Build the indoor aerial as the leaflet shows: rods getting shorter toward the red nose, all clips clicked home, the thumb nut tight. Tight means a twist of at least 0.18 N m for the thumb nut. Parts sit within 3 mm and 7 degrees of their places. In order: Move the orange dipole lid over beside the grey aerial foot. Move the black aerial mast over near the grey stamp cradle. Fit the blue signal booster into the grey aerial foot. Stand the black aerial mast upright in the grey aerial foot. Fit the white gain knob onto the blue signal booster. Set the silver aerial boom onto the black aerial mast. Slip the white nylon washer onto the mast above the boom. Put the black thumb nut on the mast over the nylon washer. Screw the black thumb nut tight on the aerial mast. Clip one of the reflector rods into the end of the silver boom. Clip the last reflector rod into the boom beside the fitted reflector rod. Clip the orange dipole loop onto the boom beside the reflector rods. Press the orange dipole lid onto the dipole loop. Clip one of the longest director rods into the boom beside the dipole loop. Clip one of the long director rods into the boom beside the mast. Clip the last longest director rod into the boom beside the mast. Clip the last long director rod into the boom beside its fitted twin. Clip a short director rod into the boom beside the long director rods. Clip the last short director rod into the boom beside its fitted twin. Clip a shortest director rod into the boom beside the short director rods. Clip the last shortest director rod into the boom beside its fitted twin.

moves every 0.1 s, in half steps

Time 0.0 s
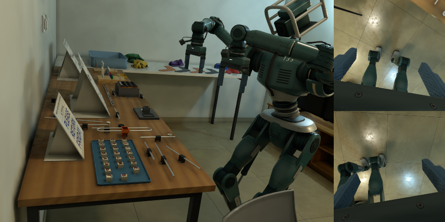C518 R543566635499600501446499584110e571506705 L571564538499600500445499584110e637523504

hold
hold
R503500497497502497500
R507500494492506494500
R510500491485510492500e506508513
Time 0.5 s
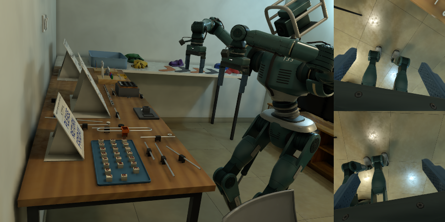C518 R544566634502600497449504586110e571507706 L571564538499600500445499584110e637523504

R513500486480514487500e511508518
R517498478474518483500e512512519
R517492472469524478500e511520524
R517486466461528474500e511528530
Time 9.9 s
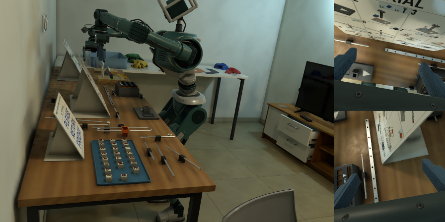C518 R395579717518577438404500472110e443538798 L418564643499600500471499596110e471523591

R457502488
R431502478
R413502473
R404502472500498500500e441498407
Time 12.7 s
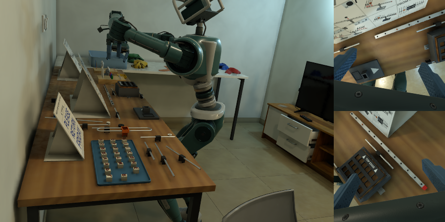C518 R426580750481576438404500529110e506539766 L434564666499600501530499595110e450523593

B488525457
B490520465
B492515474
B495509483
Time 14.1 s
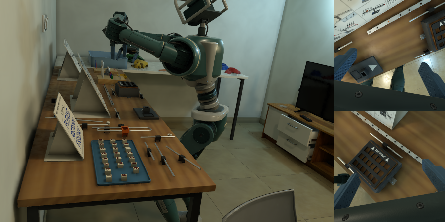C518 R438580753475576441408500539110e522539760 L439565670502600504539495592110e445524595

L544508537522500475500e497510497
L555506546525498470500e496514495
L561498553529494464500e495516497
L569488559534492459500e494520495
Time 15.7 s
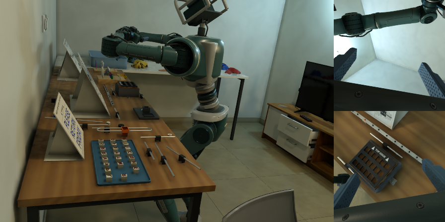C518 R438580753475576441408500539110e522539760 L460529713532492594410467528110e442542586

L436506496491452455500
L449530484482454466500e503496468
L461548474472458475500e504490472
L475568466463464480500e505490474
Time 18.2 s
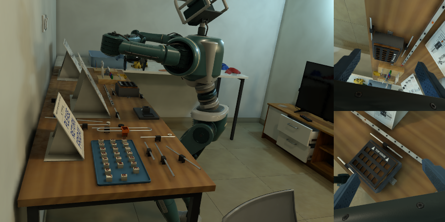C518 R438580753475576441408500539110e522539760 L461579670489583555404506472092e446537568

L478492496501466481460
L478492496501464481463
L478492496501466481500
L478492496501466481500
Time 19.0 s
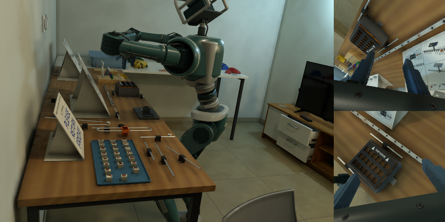C518 R438580753475576441408500539110e522539760 L452575668484586549434528430051e446536568

L480492495501466483500
L479492494501466483500
L479492494501464483500
L481492493501464483500
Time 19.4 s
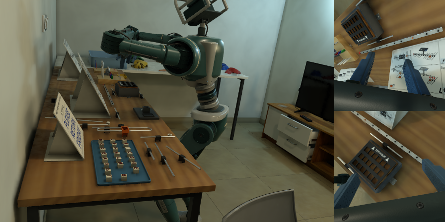C518 R438580753475576441408500539110e522539760 L448574667483587546458536416051e446535568

L481492493501464483500
L479492494504466484500
L479492494504466484500
L479492494502464485500
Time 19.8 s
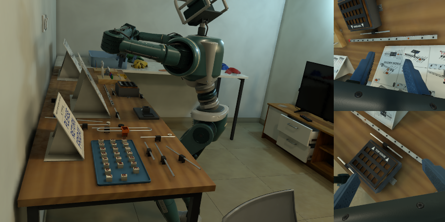C518 R438580753475576441408500539110e522539760 L443572665481588543485541410051e446534567

L481492493502464485500e501488504
L481492493502464485500e502486499
L481492491502464485500
L483494490502464485500
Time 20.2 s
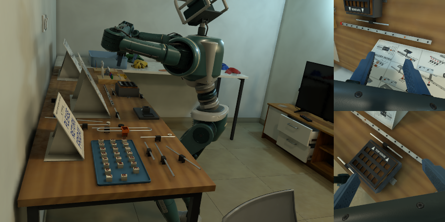C518 R438580753475576441408500539110e522539760 L440570664480590539514543411051e447532568

L483492492504464484500
L481492491504464486500
L481492491504464486500
L483492490502464487500
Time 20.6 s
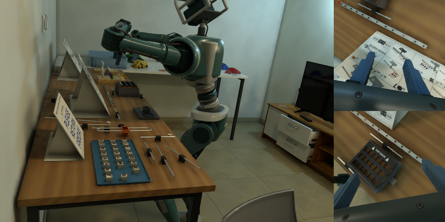C518 R438580753475576441408500539110e522539760 L436569662479591537541542419051e447532568

L483492490502464487500
L483492492502464487500
L483492490504464486500
L483492490504464486500
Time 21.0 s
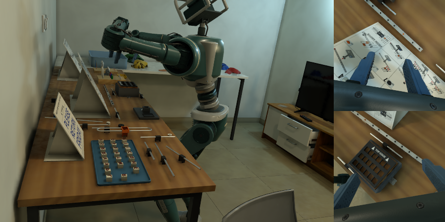C518 R438580753475576441408500539110e522539760 L432567660479592534565539435051e447531568

L482492489502462487500e502490499
L485492490502462487500e502486501
L485492490502464487500
L485492490505464488500
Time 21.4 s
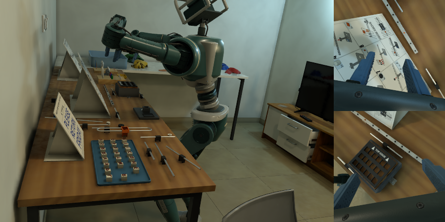C518 R438580753475576441408500539110e522539760 L429565658479593530583533456051e447529568

L483492490505462488500
L484492488503462489500
L485492490503464489500
L485492490503464489500
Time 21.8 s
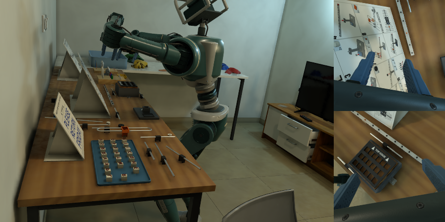C518 R438580753475576441408500539110e522539760 L426563655479594527594527481051e447528568

L484492488503462489500
L486492487504462491500
L486492489505462490500e504486499
L485492490505462490500e504486499
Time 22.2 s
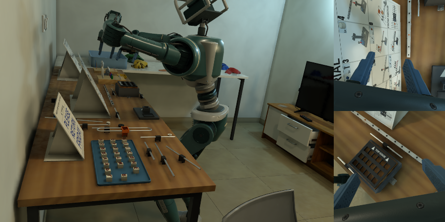C518 R438580753475576441408500539110e522539760 L423562653479595524598520509051e448527568

L486492487503464489500e501492504
L486492487503464489500
L486492489504466491500
L492494494503478495500
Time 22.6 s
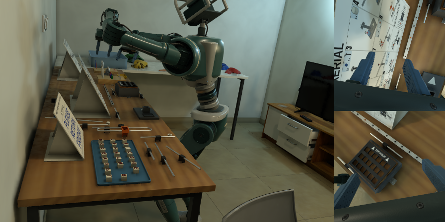C518 R438580753475576441408500539110e522539760 L420560651480596521593512534051e448526569

hold
L500500500500498500500
hold
hold
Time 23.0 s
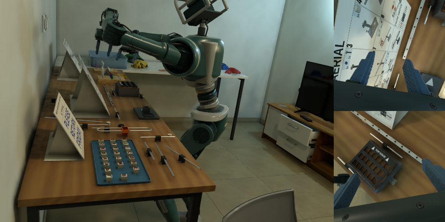C518 R438580753475576441408500539110e522539760 L420560651480596521593512536051e448526569

L494496495501486496500
L489494491502470493500
L486492487504462491500
L488492487504462491500
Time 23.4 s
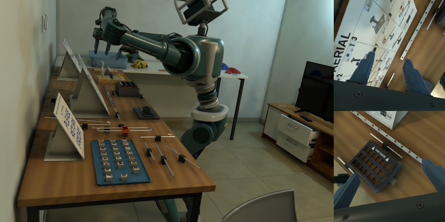C518 R438580753475576441408500539110e522539760 L418558649481596518584507554051e448525569

L488490487504462491500
L488492489504462493500
L488492489504462493500e504488499
L488492487504462493500
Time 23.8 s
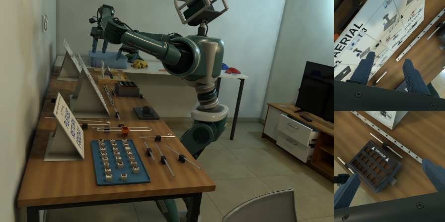C518 R438580753475576441408500539110e522539760 L415557646481597516566500575051e448524569

L488492487504462491500
L488494487502462491500
L488494487502462493500
L490496486502462493500
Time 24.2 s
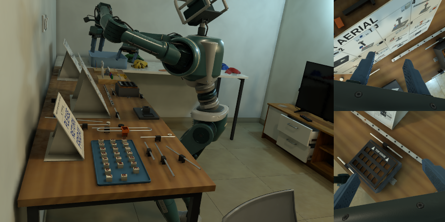C518 R438580753475576441408500539110e522539760 L413555644483598513545496589051e448523569

L490496486504462493500
L490498488504462493500
L490498486502460493500
L490498486502462493500
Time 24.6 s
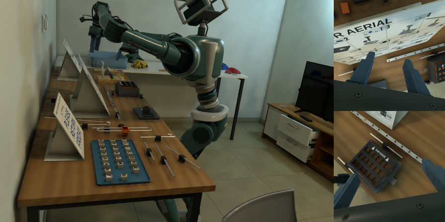C518 R438580753475576441408500539110e522539760 L411555641485598510515492599051e449522569

L490498486502462493500e502490501
L490498486502462493500
L490498488503462495500
L490498488503462495500
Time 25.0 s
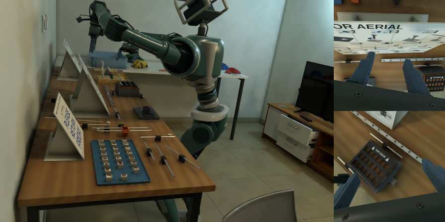C518 R438580753475576441408500539110e522539760 L409554638486599508490490599051e449521570

L490498486503460495500
L492498486502460493500
L492498486502462493500
L492498488501462496500
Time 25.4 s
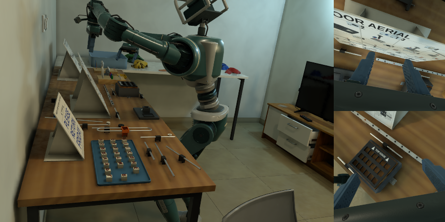C518 R438580753475576441408500539110e522539760 L407554635489599506459490591051e449521570

L492498488501462496500
L492496488503462495500e502492499
L492496486503462495500e504490499
L492498486501462496500
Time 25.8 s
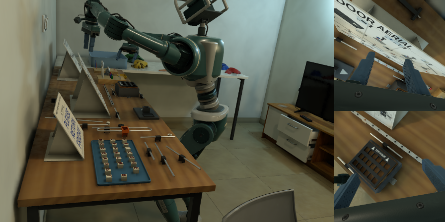C518 R438580753475576441408500539110e522539760 L405553632490599504435490575051e449520570

L492500486501462496500
L492498486501460496500
L494498485501460496500
L494498487501462496500
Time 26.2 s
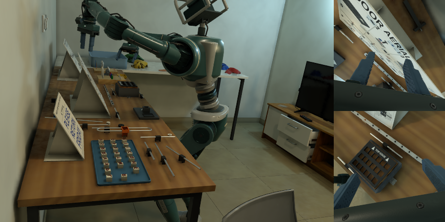C518 R438580753475576441408500539110e522539760 L404553629493600503416492554051e449520570

L494498487501462496500
L494498487501460496500
L494498487501460496500
L494498487501462496500e501492502
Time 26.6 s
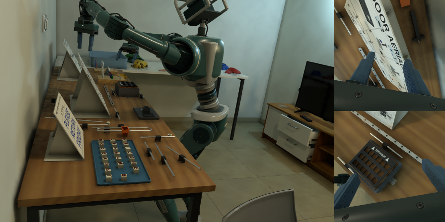C518 R438580753475576441408500539110e522539760 L402552627495600501404495527051e449520570

L494500487499462496500e502492501
L494498485499462496500e502494501
L494502485499462496500
L494506487501462496500
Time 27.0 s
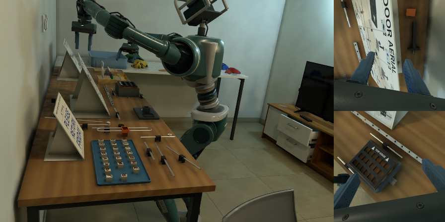C518 R438580753475576441408500539110e522539760 L401552624498600500400498503051e450518570

L497528488501466496500
L497556490499472496500
L498586492499484498500
L499598498500494500500e496536478
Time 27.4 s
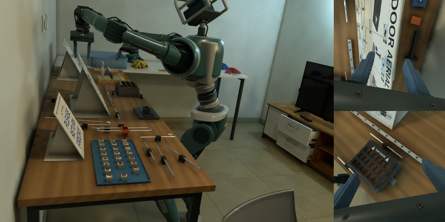C518 R438580753475576441408500539110e522539760 L401566622500600500401500483051e449523567

L500588500e496532485
L500564500e497522490
L500534500
hold
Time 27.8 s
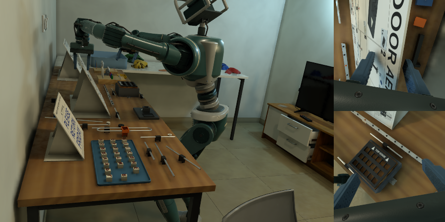C518 R438580753475576441408500539110e522539760 L400577622500600500401500483051e448528565

hold
hold
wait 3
B499502500
B498503500
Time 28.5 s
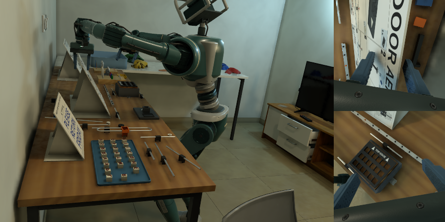C518 R438580753475576440408500539110e522539759 L400577622500600500401500483051e448528565

B496505500
B495505500
B495506500
B495507500
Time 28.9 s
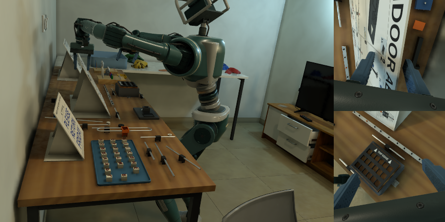C518 R439580750475576441408500539110e523539757 L401577619500600500401500483051e449528562

B494508500
B493508500
L502500499 B493508500
B494509500
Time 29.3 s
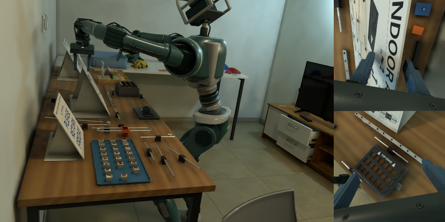C518 R441580746475576441408500539110e524539753 L403577615500600500401500483051e450528558

B494509500
B494508500
B494507500
B495506500
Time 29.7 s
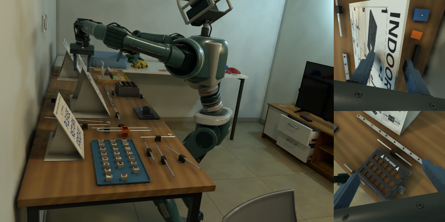C518 R442580741475576441408500539110e525539748 L404577610500600500401500483051e451528554

B496505500
B497504500
B498503500
hold
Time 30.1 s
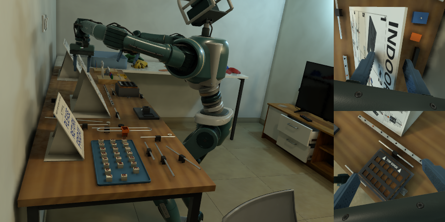C518 R442580740475576441408500539110e526539746 L404577608500600500401500483051e452528551

hold
B500500500
B499501500
B499502500
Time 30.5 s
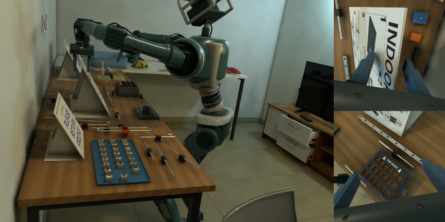C518 R442580740475576441408500539110e526539746 L404577608500600500401500483051e452528551

B498502500
B498502500
B498502500
B498503500
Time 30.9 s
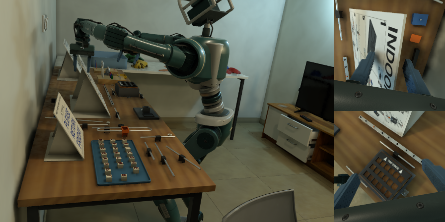C518 R442580738475576441408500539110e526539745 L405577607500600500401500483051e452528550

B498503500
B497504500
B497504500
B497504500
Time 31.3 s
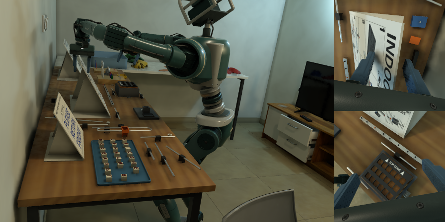C518 R443580736475576441408500539110e526539743 L405577605500600500401500483051e453528548

B497504500
B497504500
B496504500
B496504500
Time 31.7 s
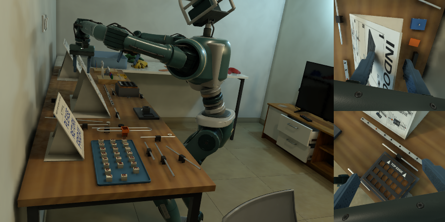C518 R443580734475576441408500539110e527539741 L406577603500600500401500483051e453528546

B497505500
B497505500
B497504500
B497504500
